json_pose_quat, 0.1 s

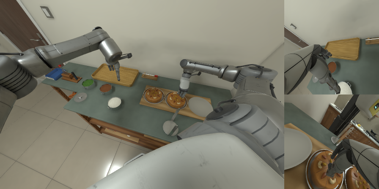R 408 -549 892, -1 1 -100, -68 73 2, 7, tips 17 34 122, 19 68 124, 7 47 80, -11 43 71. L 663 -121 1090, 0 0 -100, -100 0 0, 104, tips 9 10 133, 25 -112 135, 7 -113 135, -11 -113 131. Base. Camera 123 -38 1504, 56 -29 -78, -46 -89 0
{"right": {"position": [0.408, -0.549, 0.892], "rotation": [0.003, 0.364, -0.931, -0.009], "gripper": 0.007, "thumb": [0.017, 0.034, 0.122], "index": [0.019, 0.068, 0.124], "middle": [0.007, 0.047, 0.080], "ring": [-0.011, 0.043, 0.071]}, "left": {"position": [0.663, -0.121, 1.090], "rotation": [0.000, -0.707, 0.707, 0.001], "gripper": 0.104, "thumb": [0.009, 0.010, 0.133], "index": [0.025, -0.112, 0.135], "middle": [0.007, -0.113, 0.135], "ring": [-0.011, -0.113, 0.131]}, "base": [0.000, 0.000, 0.000]}

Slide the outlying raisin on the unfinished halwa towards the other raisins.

{"right": {"position": [0.404, -0.552, 0.867], "rotation": [0.003, 0.393, -0.920, -0.010], "index": [0.018, 0.068, 0.124], "middle": [0.006, 0.047, 0.080], "ring": [-0.011, 0.043, 0.072]}}
